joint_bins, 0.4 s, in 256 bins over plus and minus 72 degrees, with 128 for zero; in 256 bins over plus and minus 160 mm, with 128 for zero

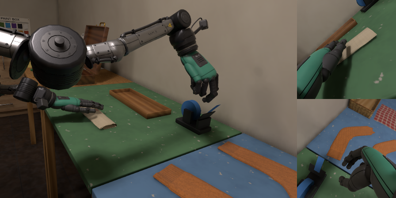R joints 77 25 -36 53 20 -92 95, 721 -343 950, 31 25 -92, 15 -96 -21, 26, tips 15 26 124, 24 67 125, 6 67 125, -10 40 66, -22 39 60. L joints 26 18 -64 113 -30 -82 68, 444 -20 764, 34 3 -94, -94 -3 -34, 29, tips 55 -104 74, 27 -143 97, 4 -153 102, -17 -145 97, -40 -123 85. Torso joints 218. Base. Camera 229 -752 1120, 55 77 -31, 82 -56 8

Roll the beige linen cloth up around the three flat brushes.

136 122 128 109 126 134 129 70 128 128 128 128 128 128 128 128 128 128 128 128 128 128 128 125 129 124 126 124 129 133 77 128 128 128 128 128 128 128 128 128 128 128 128 128 128 128 128 128 128 128
